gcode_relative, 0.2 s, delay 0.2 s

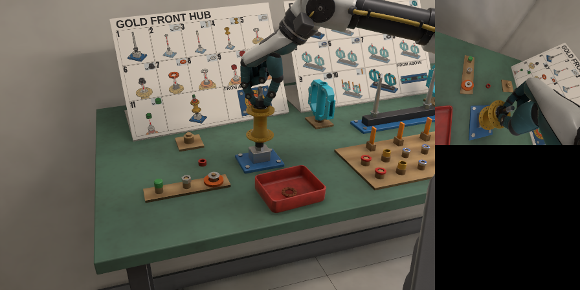R 457 -431 143, 0 0 -100, 98 20 0, 4, tips 16 34 124, 16 60 125, 7 45 63, -10 43 56, -22 42 51. Base. Camera 164 245 458, 44 -75 -50, -87 -49 -4

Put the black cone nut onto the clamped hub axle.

G91 G1 X-0.8 Y-0.1 Z0.0 A-0.3 B0.3 C-22.0 S0.0
